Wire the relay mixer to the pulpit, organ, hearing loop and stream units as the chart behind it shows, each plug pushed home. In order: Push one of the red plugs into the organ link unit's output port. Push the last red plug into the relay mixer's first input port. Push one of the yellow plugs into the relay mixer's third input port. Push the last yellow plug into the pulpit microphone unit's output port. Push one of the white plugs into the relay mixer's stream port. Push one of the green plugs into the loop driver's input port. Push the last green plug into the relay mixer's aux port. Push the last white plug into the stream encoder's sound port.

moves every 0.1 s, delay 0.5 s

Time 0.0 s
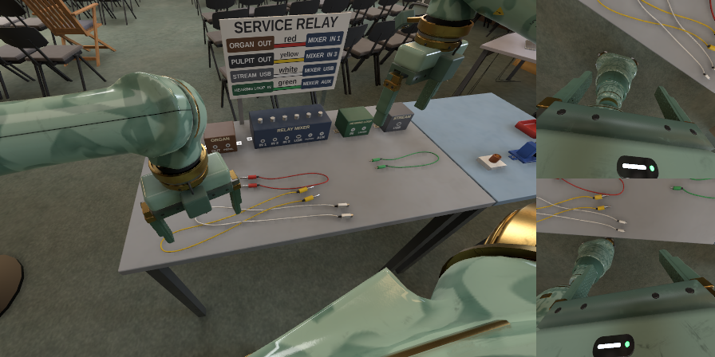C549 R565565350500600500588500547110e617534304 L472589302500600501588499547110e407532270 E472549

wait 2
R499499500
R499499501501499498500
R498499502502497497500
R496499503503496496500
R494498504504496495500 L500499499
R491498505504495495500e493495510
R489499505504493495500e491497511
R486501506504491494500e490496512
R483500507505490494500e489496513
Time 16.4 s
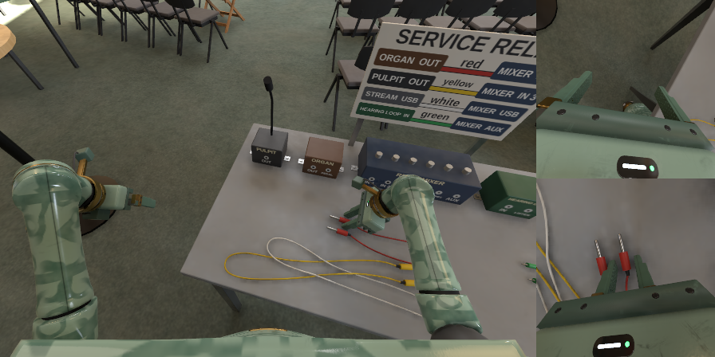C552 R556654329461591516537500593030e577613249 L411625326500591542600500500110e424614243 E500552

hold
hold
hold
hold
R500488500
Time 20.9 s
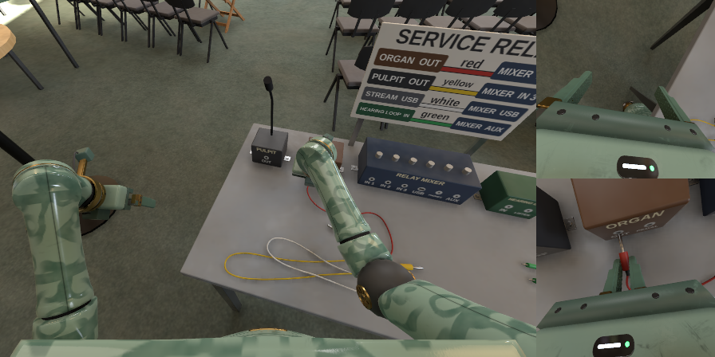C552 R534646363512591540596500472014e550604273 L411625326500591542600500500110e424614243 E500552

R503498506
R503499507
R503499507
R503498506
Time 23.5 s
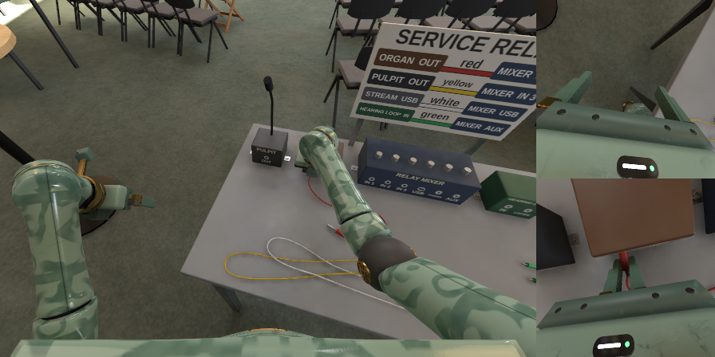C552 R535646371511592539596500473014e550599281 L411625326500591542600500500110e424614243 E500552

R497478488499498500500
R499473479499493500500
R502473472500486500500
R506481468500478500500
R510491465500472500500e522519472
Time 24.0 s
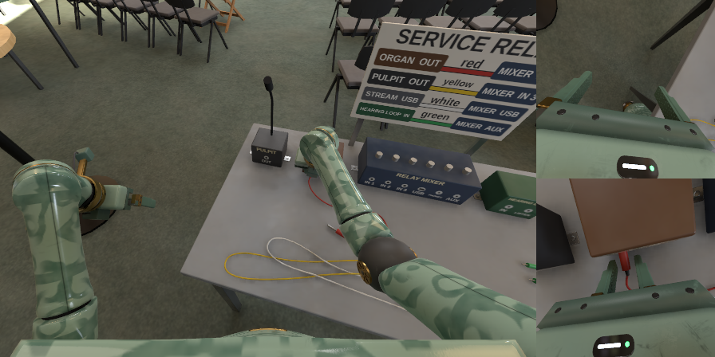C552 R535645370510592537596500473031e550600280 L411625326500591542600500500110e423614243 E500552

R512498465500469501500
R513501466500468501500
R513503466499468501500
R513504466499468501500
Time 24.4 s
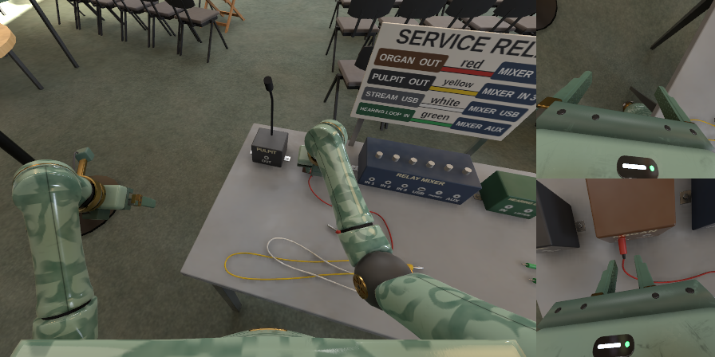C552 R536634359502592539600501493031e550606270 L411625326500591542600500500110e424614243 E500552

R513505467500469501500
R514506466500468501500
R514508466499468501500
R513510467499469501500
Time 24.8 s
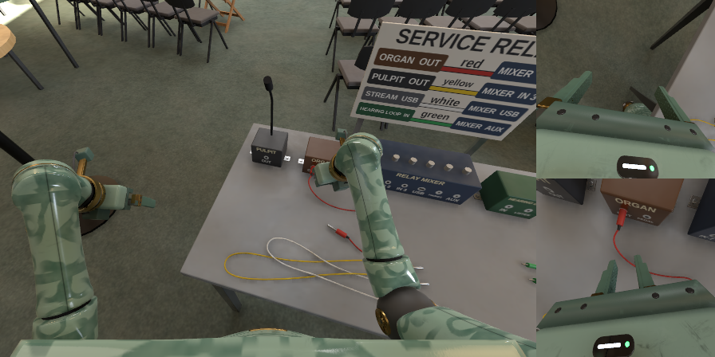C552 R541633346486592537594501533031e562612259 L411625326500591542600500500110e423614243 E500552

R512514470500473501500e521498481
R511518474500478501500e513499482
R506520484499487501500e504501488
R502520494e496502493
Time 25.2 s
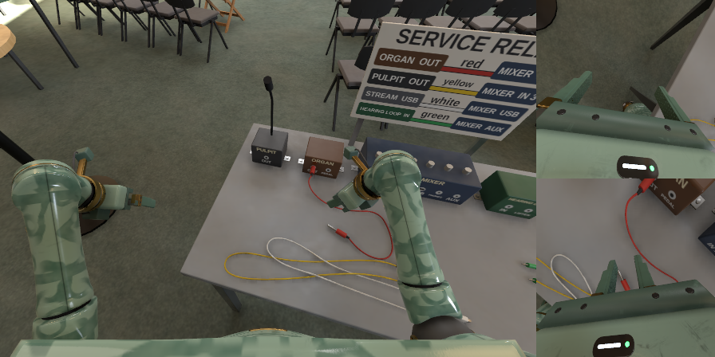C552 R547635331469591527569501573031e576613250 L411625326500591542600500500110e424614243 E500552

R500515499
R499508500
hold
hold
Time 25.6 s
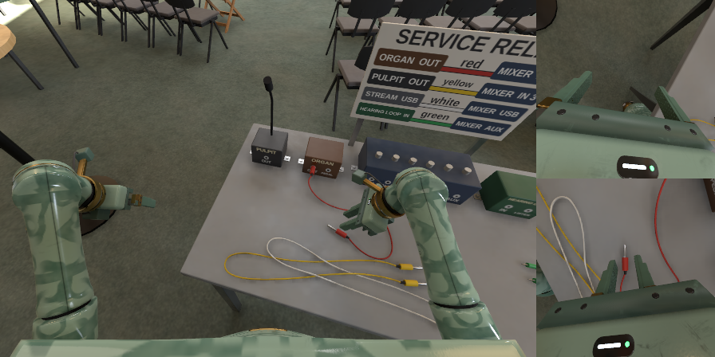C552 R551642320461591515538502592031e582613243 L411625326500591542600500500110e423614243 E500552

hold
hold
hold
hold
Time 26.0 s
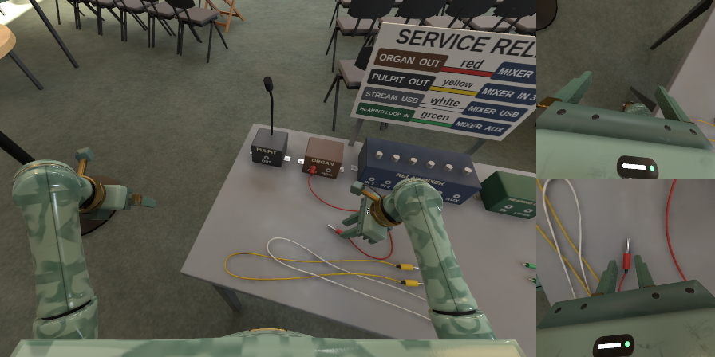C552 R551647319460591513537502593031e581613242 L411625326500591542600500500110e424614243 E500552

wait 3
R501501500501506500500
R501501499503512499500
R500501499502515499500
R500502499501516500500
R500502499500512500500e488503490
R500501499500507500500
R500500499500504500500
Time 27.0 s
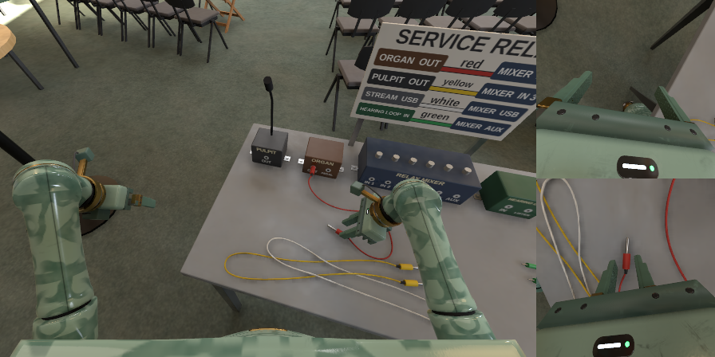C552 R552648319461591517542501591031e579614239 L411625326500591542600500500110e423614243 E500552

hold
hold
hold
hold
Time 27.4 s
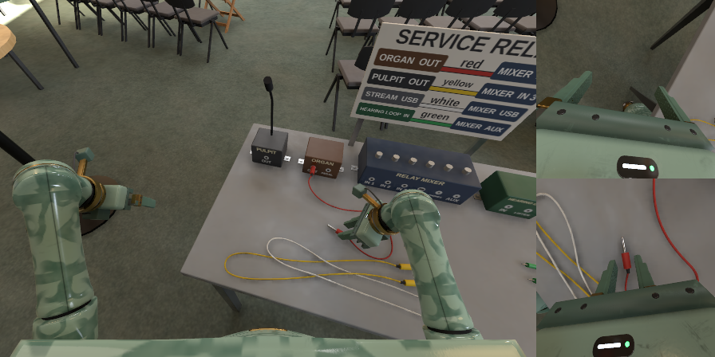C552 R552649319466591525559500580031e575615235 L411625326500591542600500500110e424614243 E500552

R500501500
R501503500
R501505500500499500500
R500506500
R500505500
R500505500
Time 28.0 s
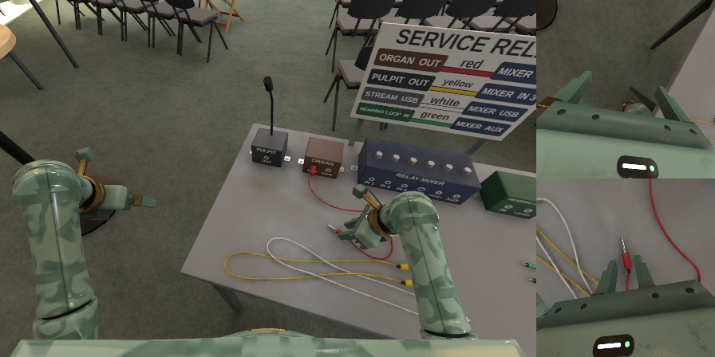C552 R552649319466591526561500579031e575615234 L411625326500591542600500500110e424614243 E500552

R500505499
R500506499
R500505500
R500505500
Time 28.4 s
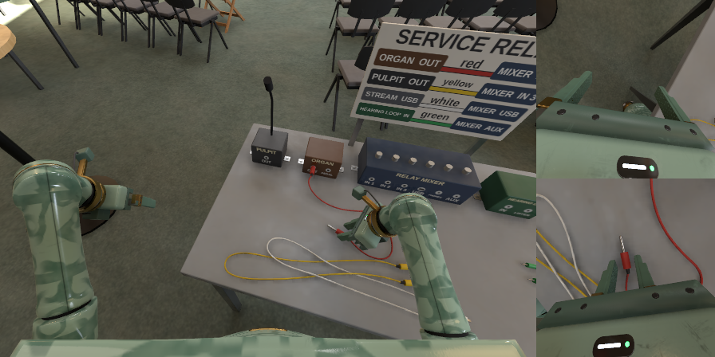C552 R552651319466591526561500580031e575615234 L411625326500591542600500500110e423614243 E500552

R500505500
R500500500
hold
hold
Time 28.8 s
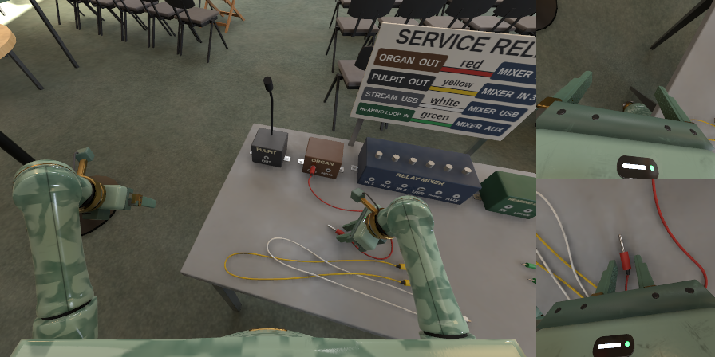C552 R552654319466591525561500580031e575615233 L411625326500591542600500500110e424614243 E500552

hold
hold
hold
R500500500500500500469
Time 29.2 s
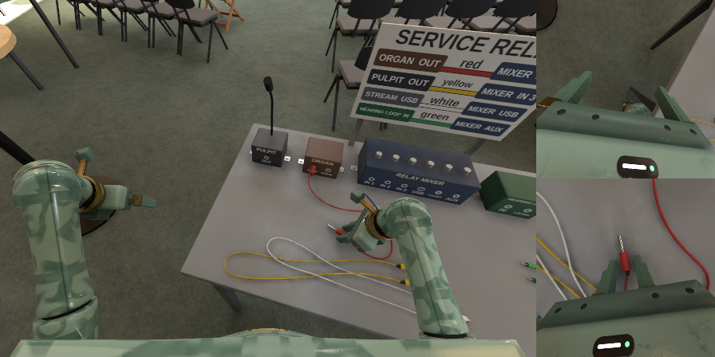C552 R552654319466591525561500580031e575615234 L411625326500591542600500500110e424614243 E500552

R499499499
R500499500
hold
hold
hold
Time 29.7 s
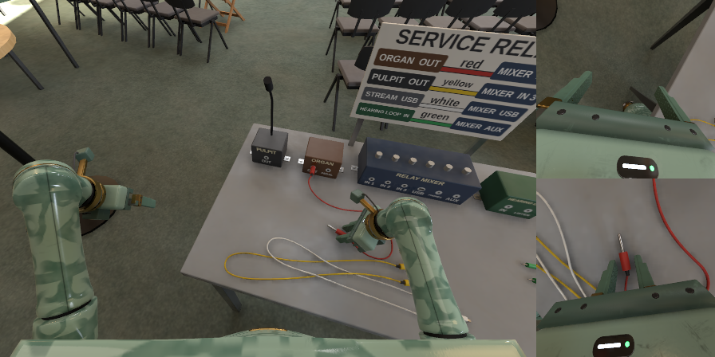C552 R552654319466591525561500580014e575615234 L411625326500591542600500500110e424614243 E500552

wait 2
R500488500
R500475500500501500500
R503466503500506500500
R507465507500513500500e498500510
R512474511500521500500e490501508
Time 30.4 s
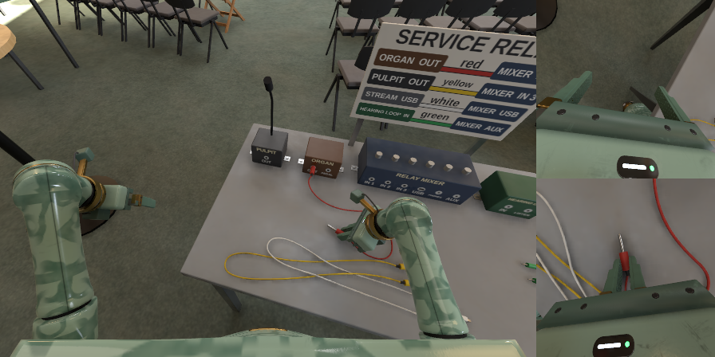C552 R552654319466591525561500580014e575615233 L411625326500591542600500500110e424614243 E500552

R516487515500528500500e485502505
R518497516501531499500e483503504
R518501515501531499500e482503504
R518503515501531500500e482501505
